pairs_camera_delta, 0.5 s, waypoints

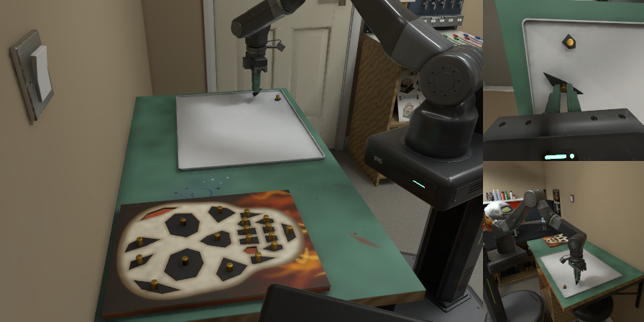R 51 -261 1460, 1 86 51, 27 49 -83, 11. Base. Camera 571, 0 -86 -51

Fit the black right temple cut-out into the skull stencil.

position x=-62 y=+66 z=-158 rotation rx=-0.1 ry=+8.3 rz=+4.8 grip=-11 | base forward=+0 left=+0 turn_left=+0.0
